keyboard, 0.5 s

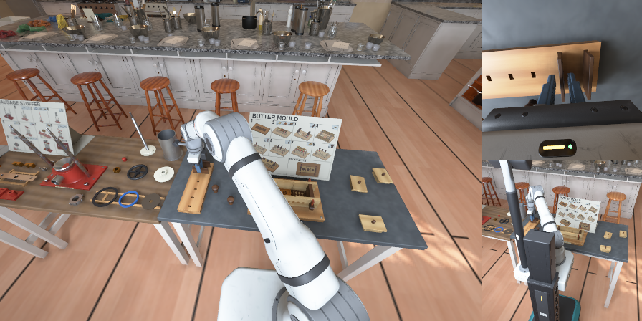R -200 701 621, 0 100 0, 11 0 99, 20. Base. Camera 1563, 0 72 69, 100 0 0

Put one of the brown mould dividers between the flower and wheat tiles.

> f5 x20
